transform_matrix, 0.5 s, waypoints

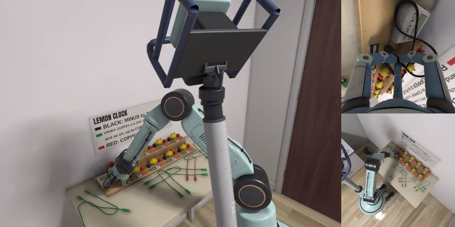R 558 210 56, 72 -16 -67, 65 -17 74, 9, tips 0 -12 132, 11 5 132, -11 6 132. Base. Camera -300 563 697, 72 -60 -34, -65 -76 -4
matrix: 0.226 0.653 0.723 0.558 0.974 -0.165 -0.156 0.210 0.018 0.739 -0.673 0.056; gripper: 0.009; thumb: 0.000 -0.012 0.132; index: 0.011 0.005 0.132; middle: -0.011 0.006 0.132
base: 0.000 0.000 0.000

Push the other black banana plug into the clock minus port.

matrix: 0.225 0.634 0.740 0.556 0.974 -0.174 -0.148 0.210 0.035 0.753 -0.657 0.044; gripper: 0.004; thumb: 0.000 -0.007 0.129; index: -0.012 -0.002 0.111; middle: 0.011 -0.001 0.112
